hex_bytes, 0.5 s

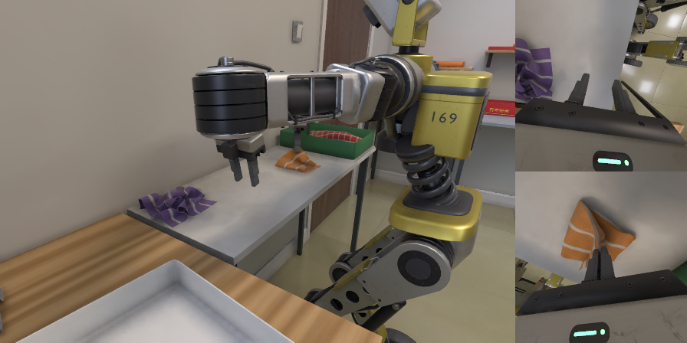R 155 351 1179, 2 99 -15, -8 15 99, 3. L -25 289 718, 15 97 19, 79 -1 -61, 42. Base. Camera 413, 0 35 94, 100 -1 0

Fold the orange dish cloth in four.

8139298198CE74F40BFFF8008008008008008009D5800800800
